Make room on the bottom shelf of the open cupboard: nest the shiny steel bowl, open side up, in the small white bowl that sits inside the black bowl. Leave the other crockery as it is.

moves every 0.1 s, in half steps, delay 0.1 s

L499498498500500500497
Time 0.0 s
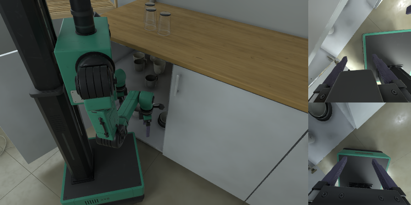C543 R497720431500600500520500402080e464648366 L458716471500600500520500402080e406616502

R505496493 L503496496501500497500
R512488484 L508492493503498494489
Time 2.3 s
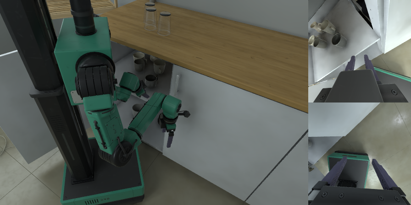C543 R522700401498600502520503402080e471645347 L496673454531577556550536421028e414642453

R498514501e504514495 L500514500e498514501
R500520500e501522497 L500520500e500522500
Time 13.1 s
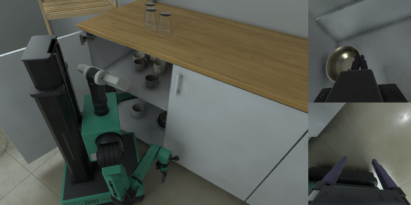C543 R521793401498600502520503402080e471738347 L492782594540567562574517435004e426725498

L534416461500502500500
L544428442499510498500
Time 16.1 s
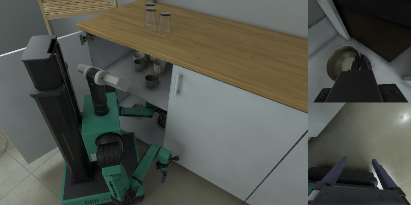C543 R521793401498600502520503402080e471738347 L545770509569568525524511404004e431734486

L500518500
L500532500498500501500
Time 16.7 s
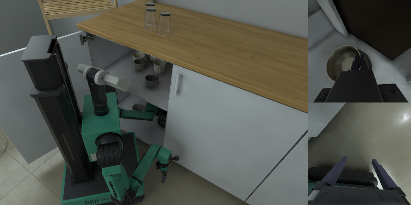C543 R521793401498600502520503402080e471738347 L545782509569568524524510403004e432736483

L499524498
L497516499
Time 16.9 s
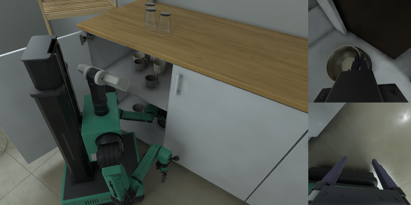C543 R521793401498600502520503402080e471738347 L545785509569568524524510403004e432736482

L498512501
L500506500
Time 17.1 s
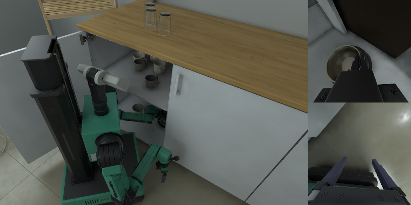C543 R521793401498600502520503402080e471738347 L545787509569568524524510403004e432736481

hold
hold
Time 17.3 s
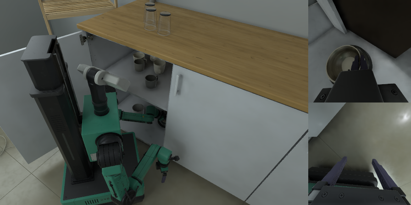C543 R521793401498600502520503402080e471738347 L545787509569568524524510403004e433737481

L500498500500500500510
L500498500500500500509
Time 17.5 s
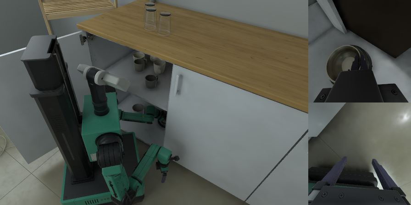C543 R521793401498600502520503402080e471738347 L545787509569568524524510403004e433737481

hold
hold
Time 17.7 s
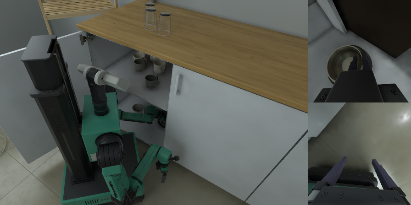C543 R521793401498600502520503402080e471738347 L545787509569568524524510403013e433737481

L498496501
L497486499
L496474497
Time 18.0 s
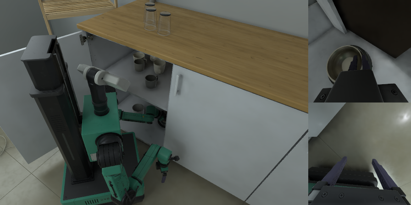C543 R521793401498600502520503402080e471738347 L545786509569568524524510403013e432736482

L492458493500500500503
L486444483500500500517e481492515
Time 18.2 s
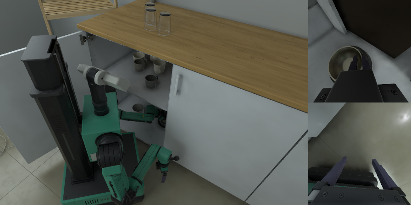C543 R521793401498600502520503402080e471738347 L545783508569568524524510403013e431736482

L476436463
L464436446501500502530
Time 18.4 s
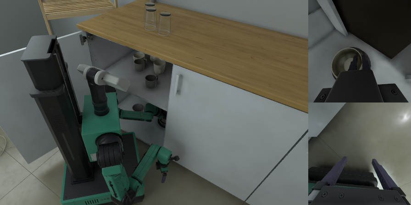C543 R521793401498600502520503402080e471738347 L543776506569568524524510403030e428735483

L451450431
L445468423500500500518
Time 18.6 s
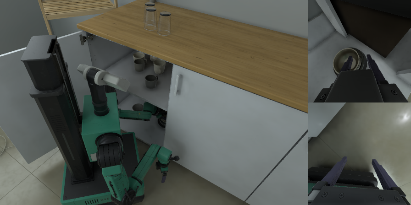C543 R521793401498600502520503402080e471738347 L538770499569569524524510403055e423735481

L448478428
L455482438500500500507
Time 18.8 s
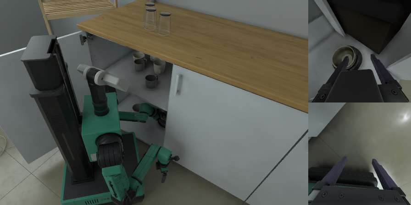C543 R521793401498600502520503402080e471738347 L531766489569568524524510403073e417734477

L468488454
L479492470
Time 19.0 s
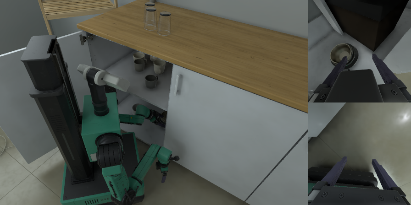C543 R521793401498600502520503402080e471738347 L528765485569569524524510403080e414733474

L490496485
hold
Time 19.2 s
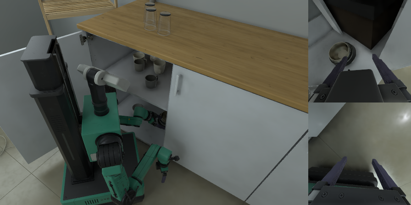C543 R521793401498600502520503402080e471738347 L526765483569569524524510403080e413733473

hold
hold
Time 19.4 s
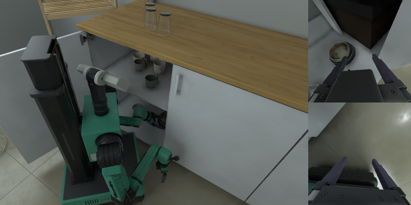C543 R521793401498600502520503402080e471738347 L526765482569569524524510403080e413733472

hold
hold
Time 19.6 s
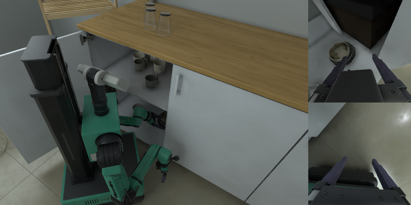C543 R521793401498600502520503402080e471738347 L526765482569569524524510403080e413733473

hold
hold
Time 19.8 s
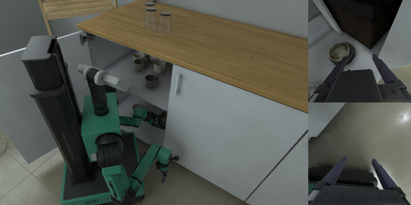C543 R521793401498600502520503402080e471738347 L526765482569569524524510403080e413733473

hold
hold
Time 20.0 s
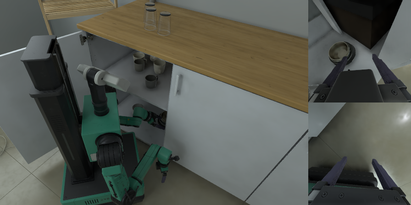C543 R521793401498600502520503402080e471738347 L526765482569569524524510403080e413733473

done
